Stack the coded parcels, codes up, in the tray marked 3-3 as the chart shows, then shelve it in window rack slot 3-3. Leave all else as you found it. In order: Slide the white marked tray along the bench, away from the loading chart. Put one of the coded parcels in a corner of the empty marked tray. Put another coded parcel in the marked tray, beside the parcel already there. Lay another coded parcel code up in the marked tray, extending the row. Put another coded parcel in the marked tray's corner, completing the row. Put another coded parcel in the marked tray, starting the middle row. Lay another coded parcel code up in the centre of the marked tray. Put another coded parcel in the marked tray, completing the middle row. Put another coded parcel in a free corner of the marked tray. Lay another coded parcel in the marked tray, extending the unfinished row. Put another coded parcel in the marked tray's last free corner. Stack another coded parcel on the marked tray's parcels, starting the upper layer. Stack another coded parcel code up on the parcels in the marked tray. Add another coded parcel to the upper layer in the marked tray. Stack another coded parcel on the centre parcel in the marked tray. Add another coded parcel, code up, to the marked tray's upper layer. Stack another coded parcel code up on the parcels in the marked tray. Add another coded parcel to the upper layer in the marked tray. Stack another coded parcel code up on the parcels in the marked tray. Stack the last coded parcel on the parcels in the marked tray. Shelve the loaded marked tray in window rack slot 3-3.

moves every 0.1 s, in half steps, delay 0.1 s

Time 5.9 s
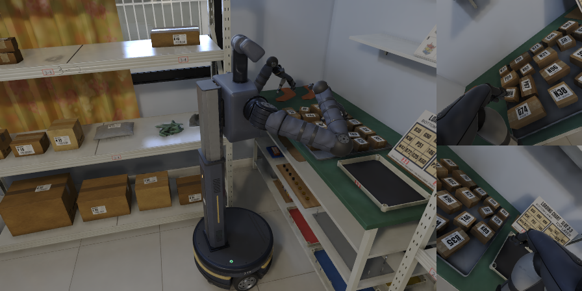C531 R638669576500600500595500530096t515488623i521606624m504606625r487607622l472604602e617654495 L607674699500600500405500470096t515512623i521394624m504394625r487393622l472396602e540691694

hold
B500500494
B500500480
R501500497 B500500462
L502498495 B500500448
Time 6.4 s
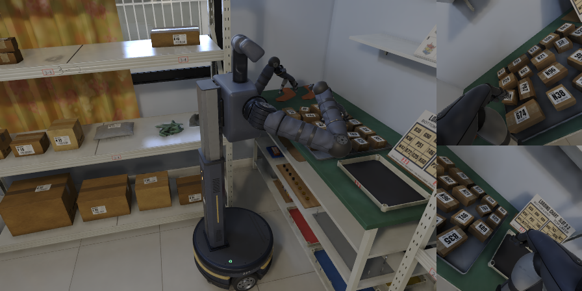C531 R638669572500600500597500526096t515488623i521606624m504606625r487607622l472604602e615654492 L611674695500600500403500474096t515512623i521394624m504394625r487393622l472396602e542691693

L503498494 B500500441
R498500497 B500500440
B500500447
B500500460
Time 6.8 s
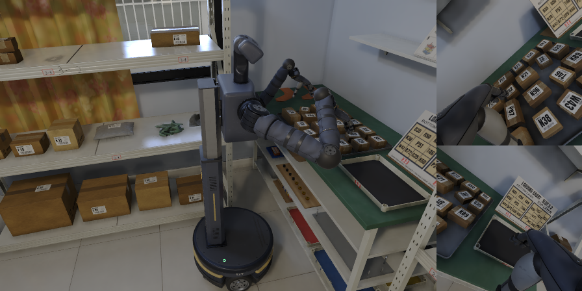C531 R634669546500600500600500507096t515488623i521606624m504606625r487607622l472604602e594654472 L632674672500600500400500493096t515512623i521394624m504394625r487393622l472396602e566691684

B500500477
R502500503 L498500504
L498500505
R500500504
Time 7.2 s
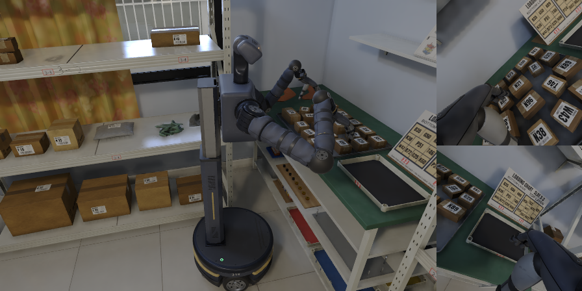C531 R633669541500600500600500502096t515488623i521606624m504606625r487607622l472604602e589654469 L636673667500600500400500498096t515512623i521394624m504394625r487393622l472396602e570691681

hold
L499500498
hold
hold
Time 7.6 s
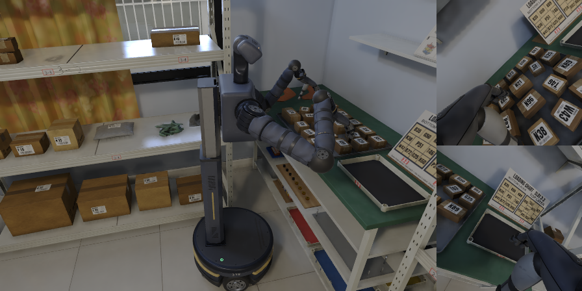C531 R633669542500600500600500503096t515488623i521606624m504606625r487607622l472604602e590654469 L636674668500600500400500497096t515512623i521394624m504394625r487393622l472396602e570691682

hold
L500502500
L502510495502496496500e488504507
L503528485507492492500e467510519
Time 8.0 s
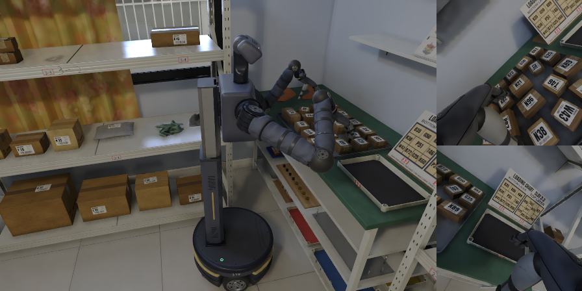C531 R633669542500600500600500503096t515488623i521606624m504606625r487607622l472604602e590654469 L636675668501600501400501496096t515512623i521394624m504394625r487393622l472396602e569691682

L502548471510490485500e445512529
L497564454508492482500e428512536
L485574437503498480500e419508539
L469574425499506482500e420502536
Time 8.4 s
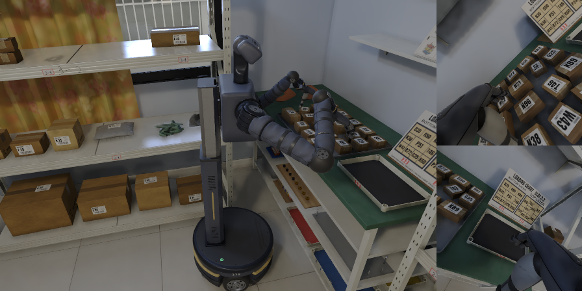C531 R633669542500600500600500503096t515488623i521606624m504606625r487607622l472604602e590654469 L636686660511599507401512491096t515512623i521394624m504394625r487393622l472396602e559693687

L460564426494510485500e431496532
L464548440491510492500e449494524
L478526464492508498500e473496513
L493508488e491498505
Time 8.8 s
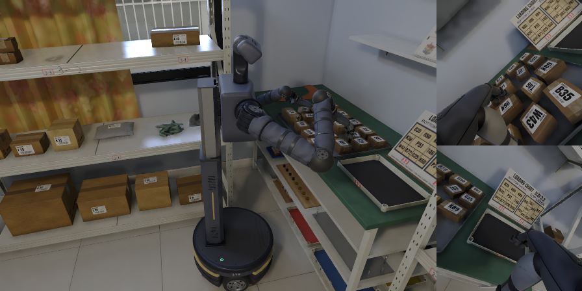C531 R633669542500600500600500503096t515488623i521606624m504606625r487607622l472604602e590654469 L629698646521598502402521497096t515512623i521394624m504394625r487393622l472396602e544693694

L499502498
hold
hold
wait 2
R500496500 L500496500
